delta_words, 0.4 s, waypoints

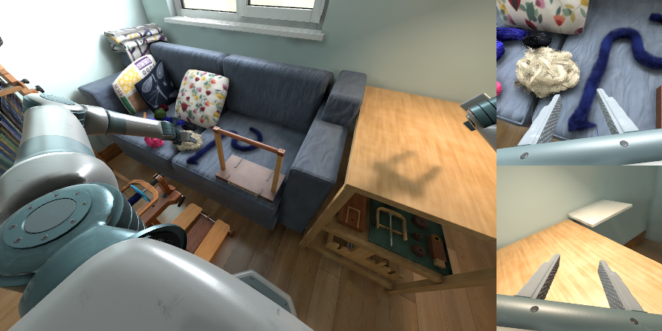R 782 313 472, 78 39 48, 38 31 -87, 70. L -356 653 765, 6 77 63, 100 0 -10, 65. Base. Head 32 49. Camera 1298, 0 75 66, 100 0 0

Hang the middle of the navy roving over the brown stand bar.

R right 0 tipaway 0 L left 6 down 122 away 8 tipnear 1 ccw 6 B500500500 E499500
